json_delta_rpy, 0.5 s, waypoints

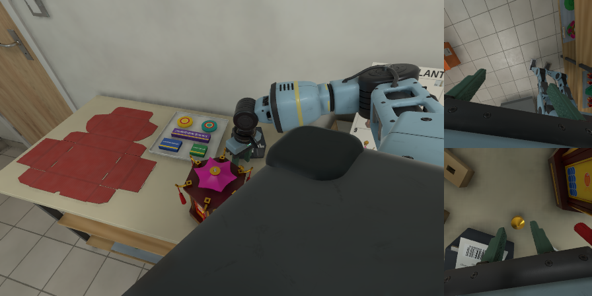R 400 -430 844, 0 0 -100, 12 99 0, 44. L 279 403 1147, 1 0 -100, 0 -100 0, 110. Base. Head -45 46. Camera 123 -57 1396, 49 -49 -72, -71 -71 0

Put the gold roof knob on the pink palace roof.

{"right": {"position": {"x": 2.7, "y": -1.4, "z": -40.5}, "rotation": {"roll": 0.0, "pitch": 0.0, "yaw": 0.5}}, "left": {"position": {"x": 0.2, "y": -0.1, "z": 0.0}}, "base": {"forward": 0.0, "left": -0.1, "turn_left": 0.0}}
